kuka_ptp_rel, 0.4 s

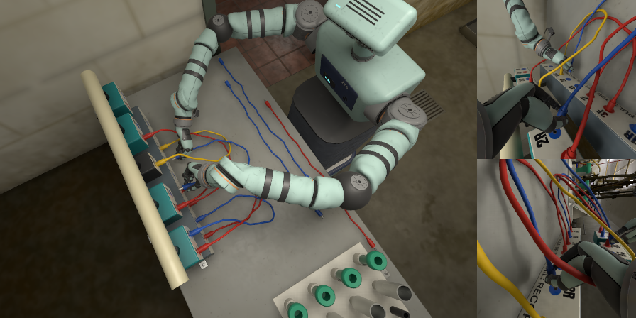R joints 94 52 -81 73 122 -27 -70, 730 -96 50, 66 8 -75, 0 100 10, 3, tips 12 29 105, 14 51 105, 6 38 53. L joints 115 46 -82 64 121 -55 -51, 741 67 194, 65 11 -75, 0 99 14, 4, tips 14 -28 104, 14 -50 105, 6 -38 53. Torso joints 132. Base. Camera 688 299 912, -15 -30 -94, -87 50 -2

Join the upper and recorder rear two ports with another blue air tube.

R: PTP_REL {A1 -0.52, A2 -0.71, A3 0.66, A4 -1.20, A5 0.50, A6 -0.49, A7 -0.94}
R: GRIP(0.5)
R: SET_thumb({thumb_x 0.0, thumb_y -0.9, thumb_z 0.0})
R: SET_index({index_x -0.2, index_y 1.0, index_z 0.0})
L: PTP_REL {A1 -0.46, A2 -0.98, A3 0.46, A4 -1.94, A5 0.45, A6 -0.33, A7 -1.27}
L: GRIP(0.0)
L: SET_thumb({thumb_x -1.0, thumb_y 3.6, thumb_z 1.9})
L: SET_index({index_x -1.6, index_y -3.9, index_z 2.1})
